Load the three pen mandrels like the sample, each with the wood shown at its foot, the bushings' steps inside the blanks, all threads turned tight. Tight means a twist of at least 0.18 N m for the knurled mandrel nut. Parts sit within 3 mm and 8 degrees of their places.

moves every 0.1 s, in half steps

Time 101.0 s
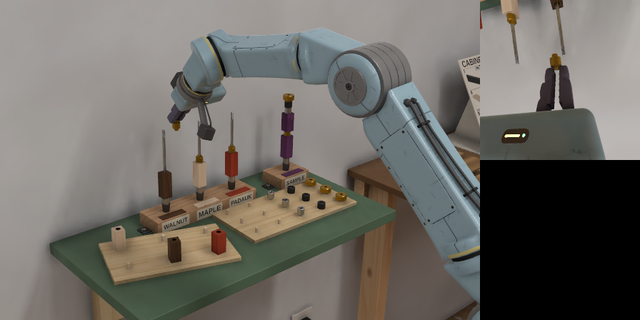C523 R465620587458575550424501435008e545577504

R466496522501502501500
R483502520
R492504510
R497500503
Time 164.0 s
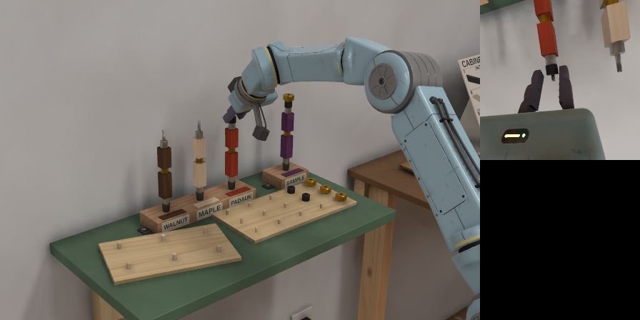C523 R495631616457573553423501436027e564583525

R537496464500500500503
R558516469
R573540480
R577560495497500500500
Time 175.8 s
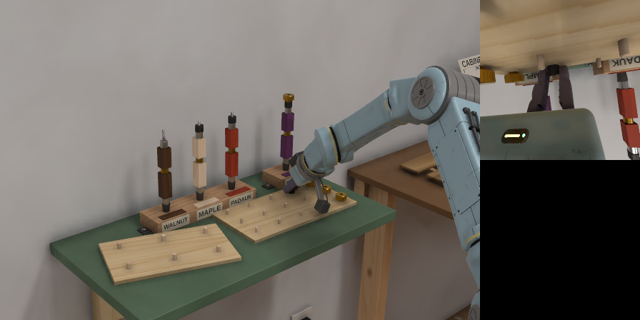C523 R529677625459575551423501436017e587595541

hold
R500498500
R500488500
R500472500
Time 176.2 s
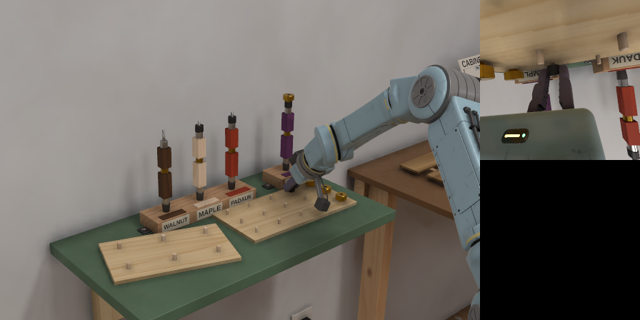C523 R529675625459575551423501436017e587594540

R493448495501502501500
R483430491503502503500
R462428475504506504500
R444440462508510506500
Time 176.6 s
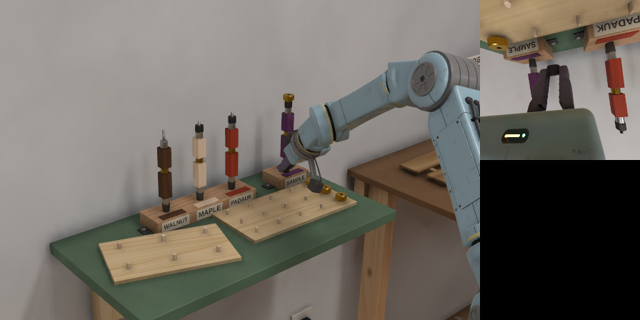C523 R523661621458573555421501439017e584586534

R430448453511514506500
R429448451512514508500
R429450451511512506500
R430452453507510505500
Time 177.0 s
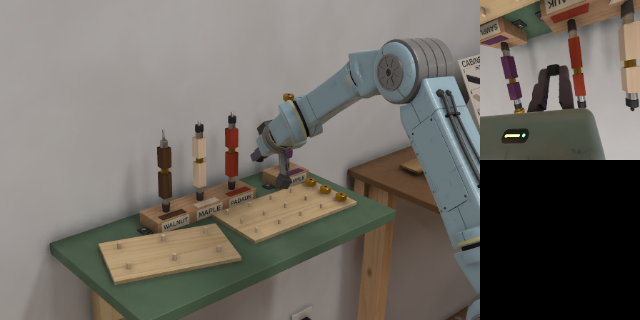C523 R507650610460566564415501447017e567576519

R429450451506506503500
R429450451504504502500
R428450450500500500500
R426452451496496498500
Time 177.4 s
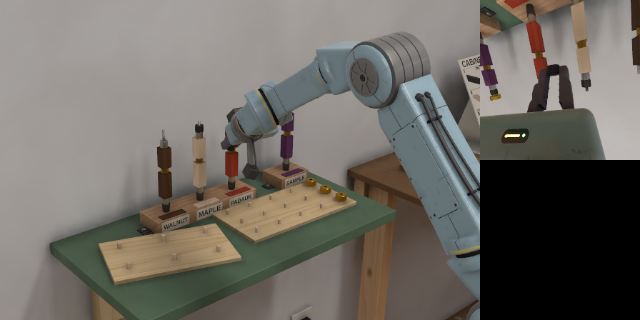C523 R491639599461564566415501448017e554572505

R430454453493494495500
R430454453492490494500
R429452451490488492500
R427454455488486492500
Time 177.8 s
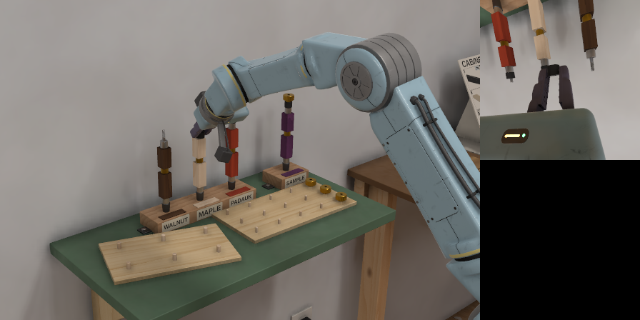C523 R476628589459570558419501442017e549572500

R421460469489486494500
R424472490492488494500
R439486510
R462500521499498499500
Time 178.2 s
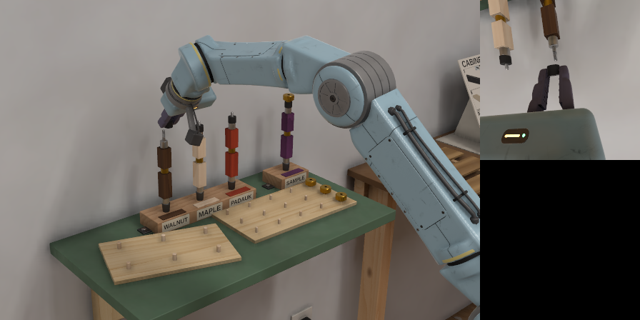C523 R461623588458575551423501436017e541579504

R481502517
R491502511
hold
hold
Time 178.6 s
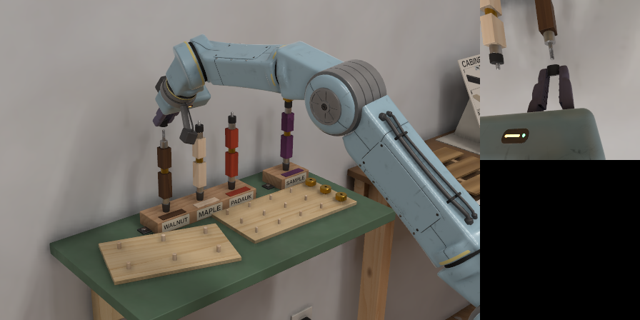C523 R459623590458575551423501436017e539584506

hold
hold
R500504500
R499508499
R499512499
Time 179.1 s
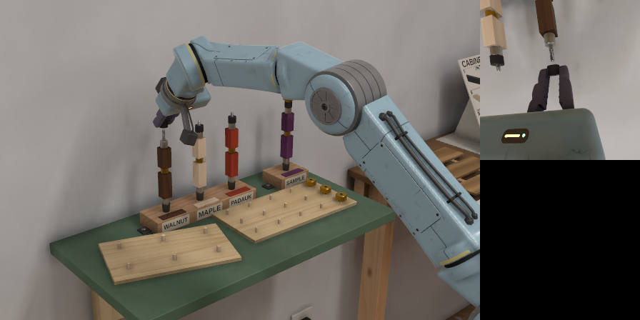C523 R459624590458575551423501436017e539584506

R500512500
R500514500
R500516500
R500524500
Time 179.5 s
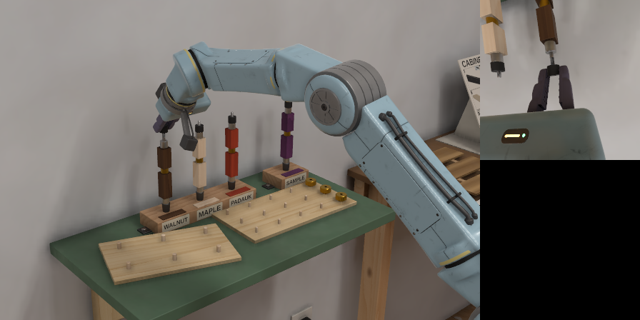C523 R459627590458575551423501436017e538584506

R500524500
R500520500
R500518500
R500518500
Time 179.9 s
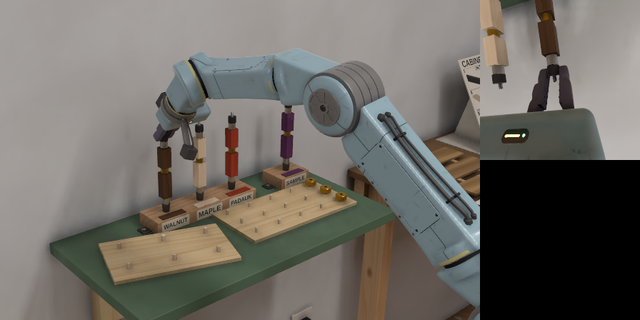C523 R459631590458575552423501436017e538584506

R500522500
hold
hold
R500512500497500500500
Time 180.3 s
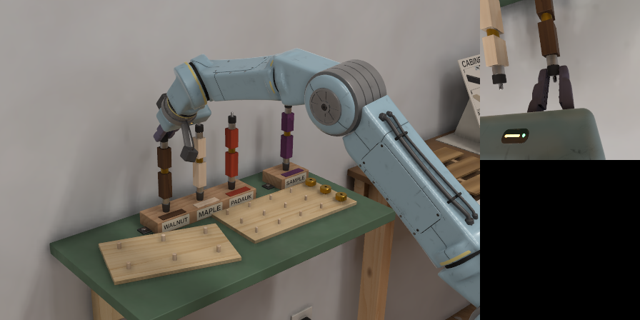C523 R459631589457573553423501436017e538583506

R500504500499500501510
R500502500
hold
hold
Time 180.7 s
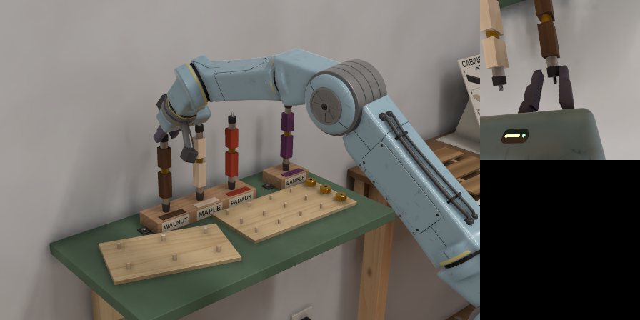C523 R459632589457574552423500436027e539583506

hold
R502496496
R503492489
R515490475
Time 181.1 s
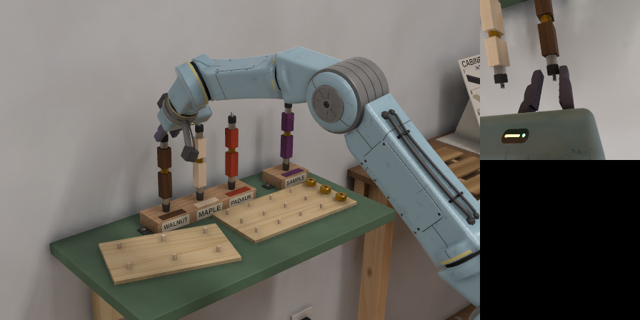C523 R460631588457574552423500436027e539582505

R531492466501500499511
R561500475
R581512491
R590524513
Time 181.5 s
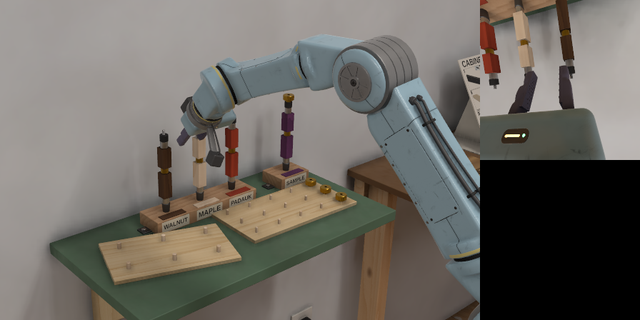C523 R474632584457573553423501436038e548573500

R588532526
R587534534
R587534534
R589532533
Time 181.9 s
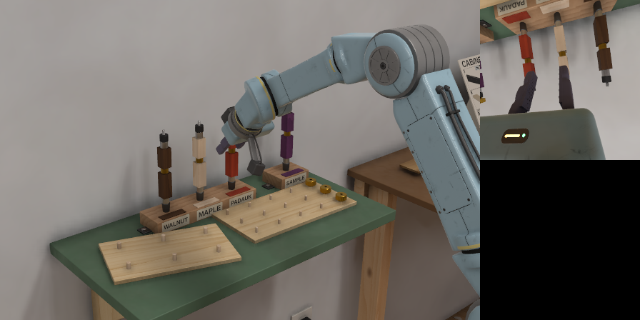C523 R493639591457573553423501436038e560569505

R586532533497500500500
R589534533
R589534533
R586534533
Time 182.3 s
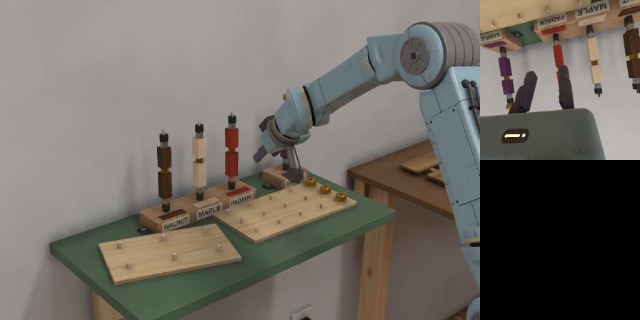C523 R512646598457574552423501436038e573569512

R587534534
R587534534499500499500
R586530533
R586532533
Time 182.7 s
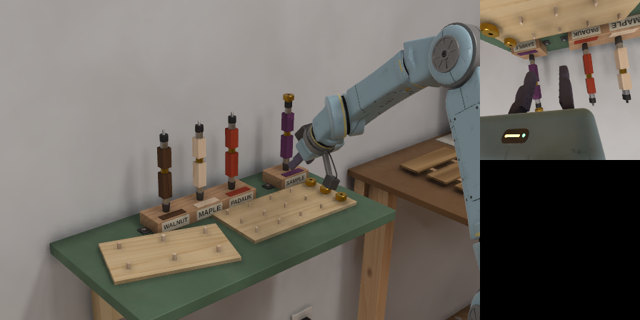C523 R532654605458575551423501436038e588571520

R587532534
R586534533
R582530531
R565524525
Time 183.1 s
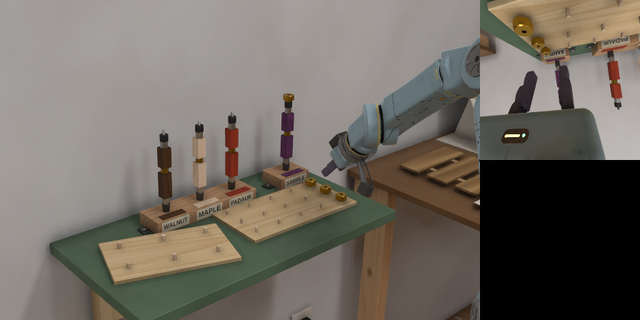C523 R551661612458575551423501436038e604577526

R540516515
R521508508
R512504505
R504502502
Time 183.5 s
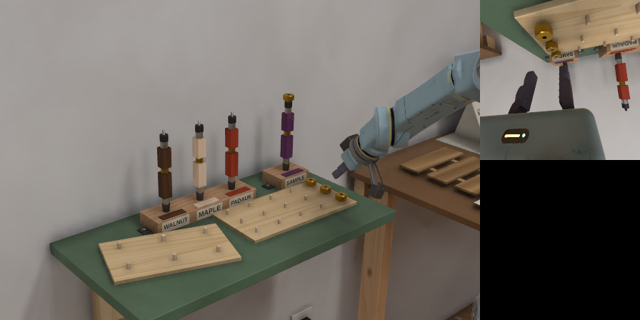C523 R555662614458575551423501436038e609579528

hold
hold
R499514499
R499530499
R500546500
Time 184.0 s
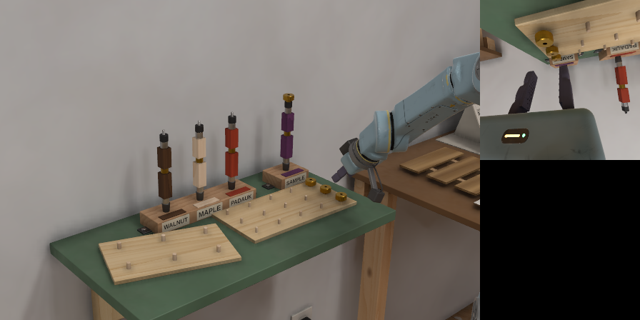C523 R555666613458575551423501436038e609581529

R501552501
R501544501
R500532500
R501518501
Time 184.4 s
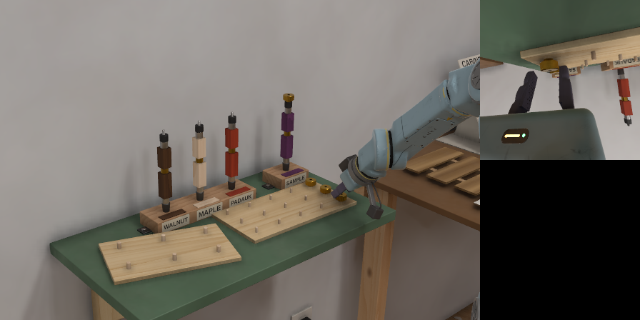C523 R555675614458575552423501436038e609585534

R503510500
hold
R501500501
R501500501499500499478
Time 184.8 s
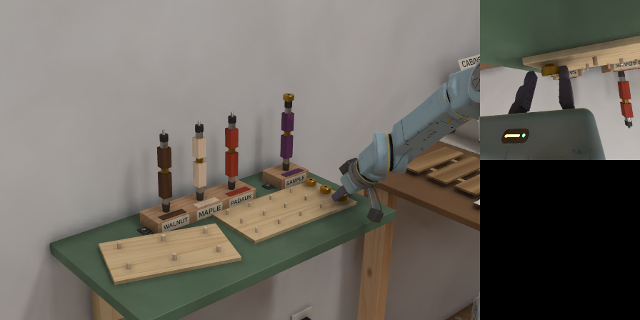C523 R555676614458575551423501436038e610586534

R500500500
hold
hold
hold
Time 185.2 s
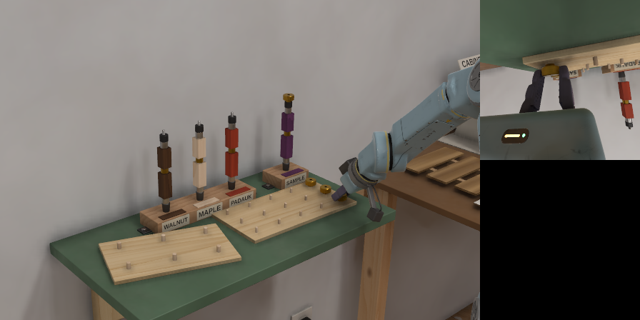C523 R555676614458575551423501436025e609586534

hold
R500498500
R500486500
R499470501
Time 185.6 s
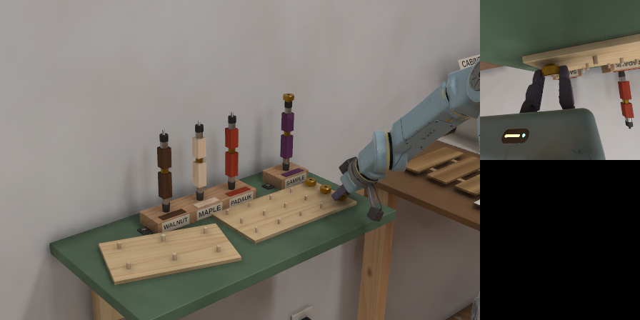C523 R555675614458575551423501436025e609586534

R492444500500498500500
R482424498500496500500
R458420495500490500500
R432428494500486500500
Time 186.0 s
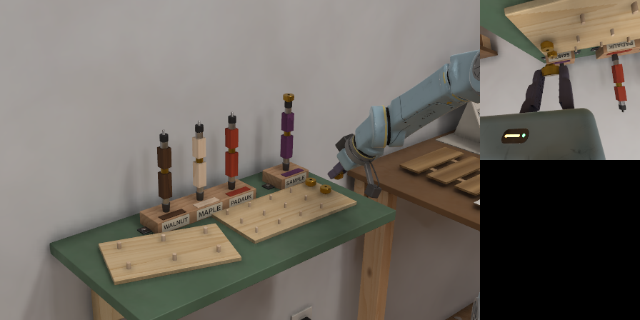C523 R551660613457575549426501433025e607579528

R418432493500484500500
R417434492501484501500
R415434493501484501500
R418436493500484500500
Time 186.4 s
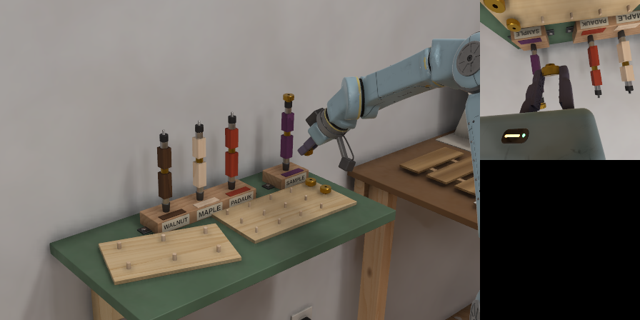C523 R533646612451575544434501425025e599577526

R415434493500482500500
R415436493500482500500
R417436492500484500500
R415436493500484500500
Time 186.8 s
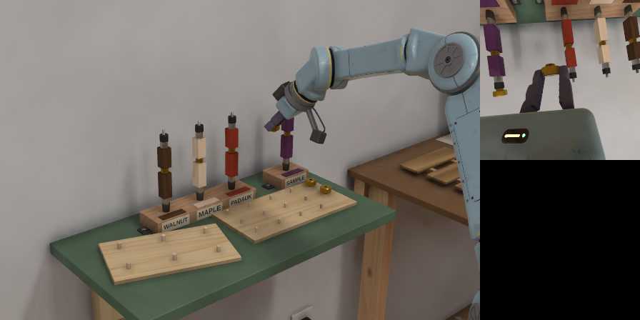C523 R514631610446575537445501417025e589577527

R415446507500486500500
R417460521500488500500
R433478528501492501500
R460494531
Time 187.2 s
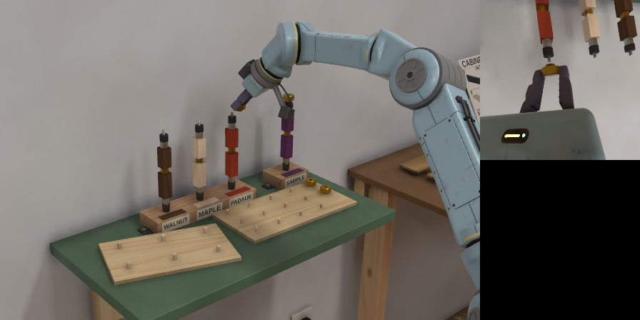C523 R497622613443575532452501412025e575586532

R480500523
R491504511500500500500
R497500503
hold
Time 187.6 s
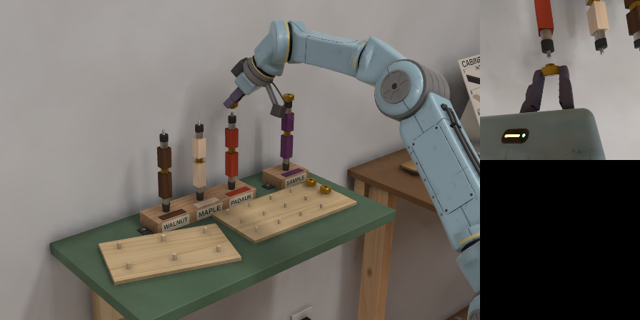C523 R494623616442575532453501412025e571591534

hold
hold
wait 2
R501504499
R501508499
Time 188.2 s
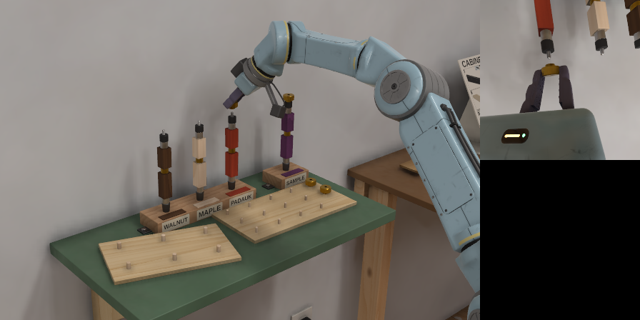C523 R494623616442575532453501412025e571591534

R500510500499500499500
R499512499
R499514499
R500510500500502500500
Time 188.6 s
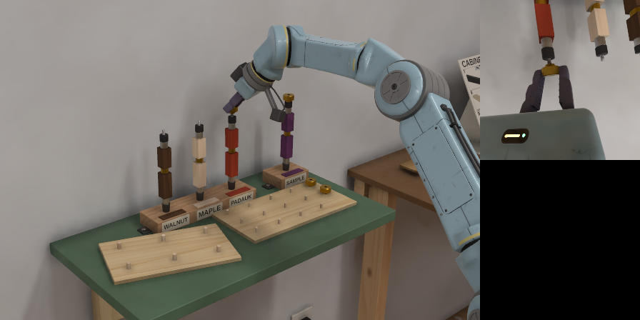C523 R494626616443576532453501412025e571591534

R499508501499514501500
R497504503500528500500
R497502503500534500500
R497500503500534500500
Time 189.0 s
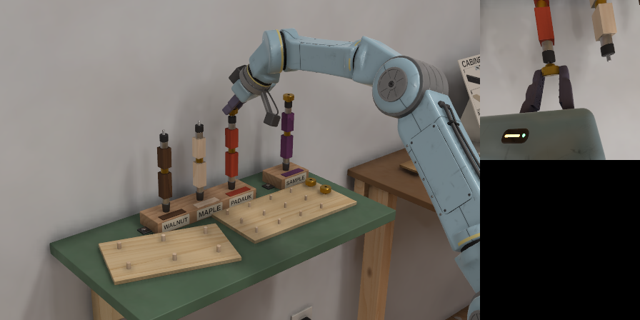C523 R494626617449575541438501421025e569588531

R497498503500534500500
R497494503500530500500
R499494501500518500500
hold
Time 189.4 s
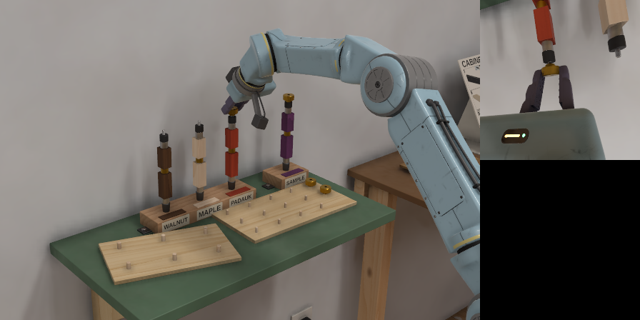C523 R493626618458576550423501436025e563585526

R500492500501502501500
hold
hold
R500496500501500501510
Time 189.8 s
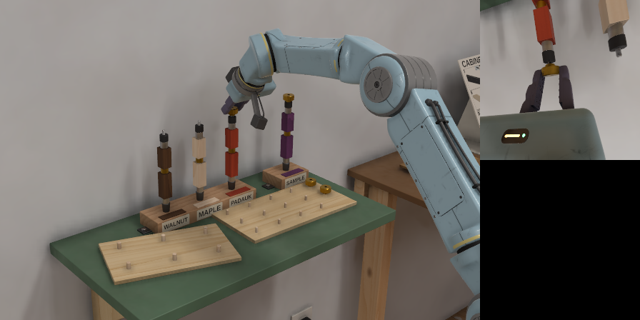C523 R493626618459576551423500437025e563585526

R500500500504500502504e508498503
R500506500511500506500
R497508500519500515500
R499502499524500521500
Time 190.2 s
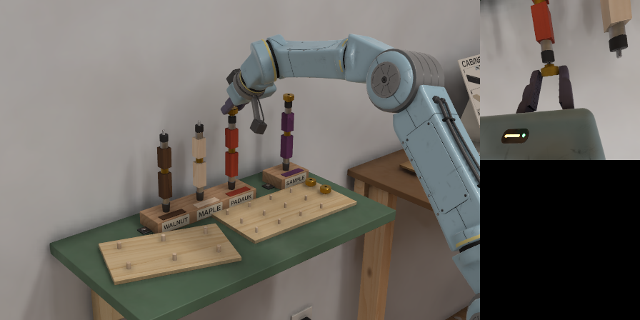C523 R493627618455569557423501437029e566582525

R500500500526500523500
R500500500524500521500
R501500501523500520500
R506500503514500512500
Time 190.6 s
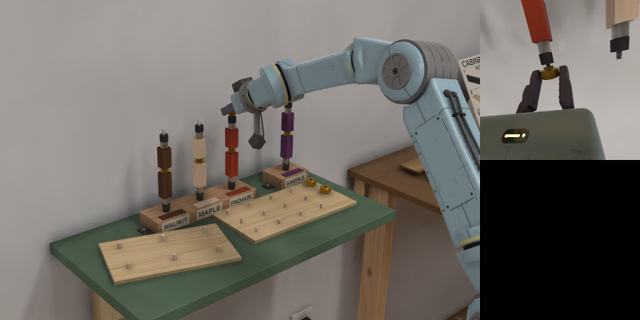C523 R493627618445549568423501437029e569578522

R507502510
R485506535501500501500
R463512558
R461512540501500499500
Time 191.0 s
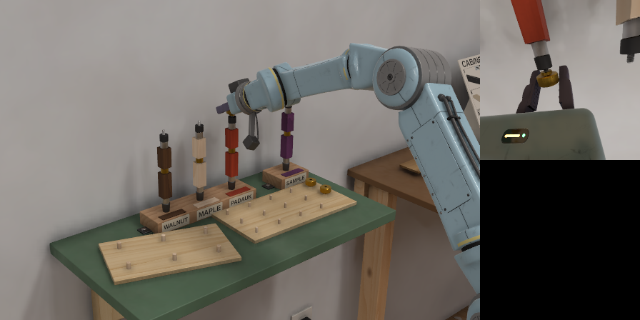C523 R489627623443546568423500436029e566584526

R480506502
R512492462
R538488447
R541490465
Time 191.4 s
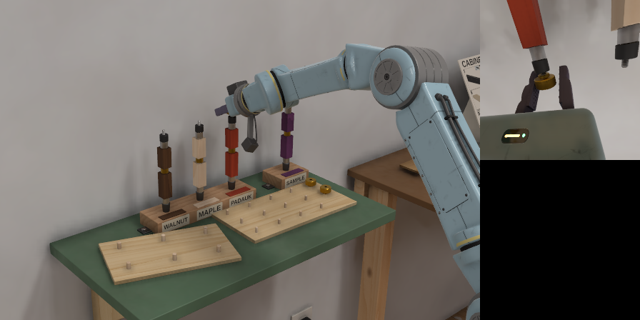C523 R491627619444546569423501436030e567579522

R523496501
R488510540
R462514556
R461514540
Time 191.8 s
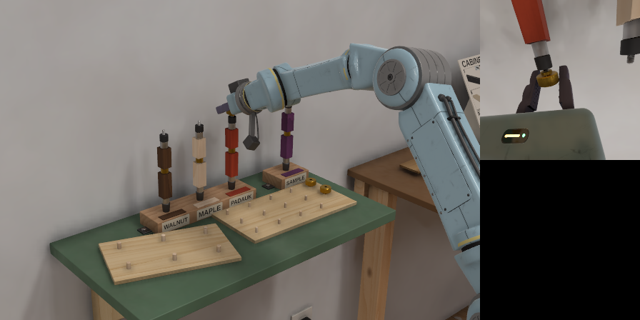C523 R489627623443546568423501436029e566584526

R479506503
R512494462
R538488444
R541490465
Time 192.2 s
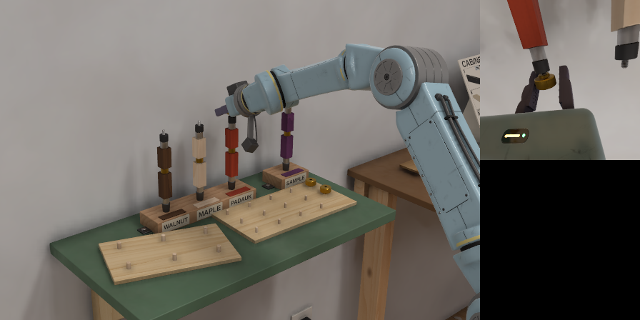C523 R491628619444546569423501436030e567579522

R523496501
R490508539
R462512556
R461512540
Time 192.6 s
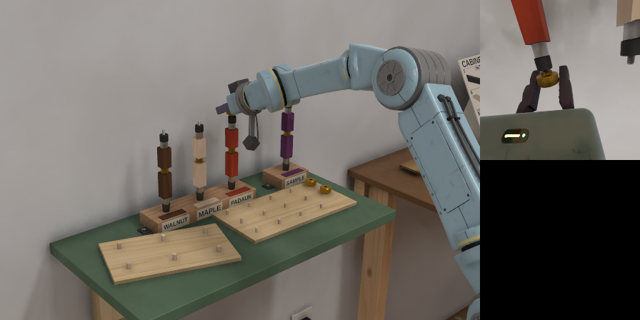C523 R488627623443546568423501436029e566584527

R480506502
R512494462
R538490444
R540490464
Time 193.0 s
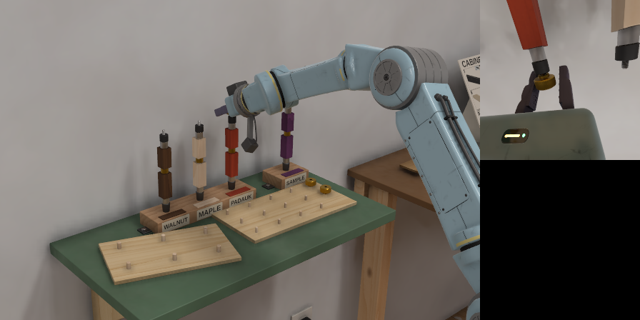C523 R491628619444546569423501436030e567579523

R524496500
R490508539
R463512558
R463512539
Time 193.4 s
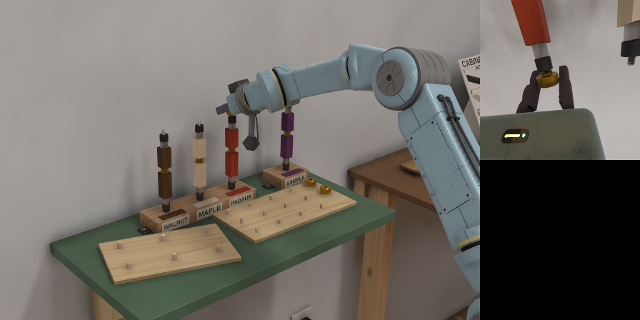C523 R488628623443546568423501436029e566584527

R482506500
R510494461
R538488447
R543488464
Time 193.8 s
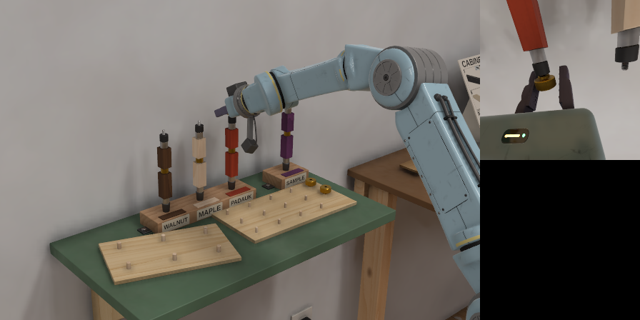C523 R491628619444546569423501436030e567579523

R524494500
R488508540
R462514556
R461514540
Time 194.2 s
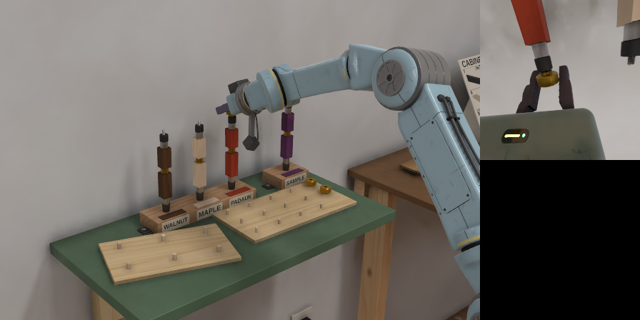C523 R488628623443546568423501436029e566584527

R480506502
R512494462
R538488444
R542488462
